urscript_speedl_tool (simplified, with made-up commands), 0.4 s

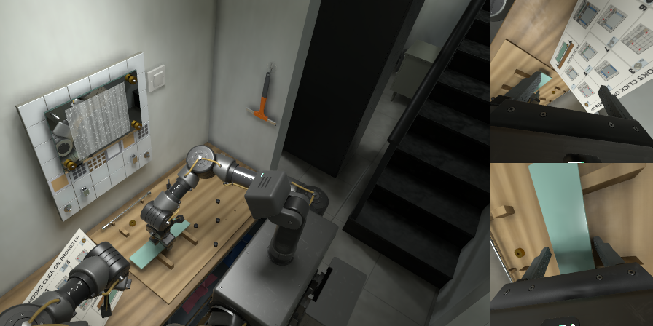R -186 1265 806, -7 95 31, 79 24 -57, 82. L -296 1048 508, -28 90 32, -96 -28 -4, 110. Base. Camera 1315, 8 70 71, 99 -12 0

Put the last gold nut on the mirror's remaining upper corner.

right: speedl(in_tool([-0.001, 0.001, -0.107, 0.00, 0.00, 0.00]), a=5)
right: rq_move(65)
left: speedl(in_tool([0.000, 0.000, 0.000, 0.00, 0.00, 0.00]), a=5)
left: rq_move(0)
set_base([0.000, 0.000, 0.000])
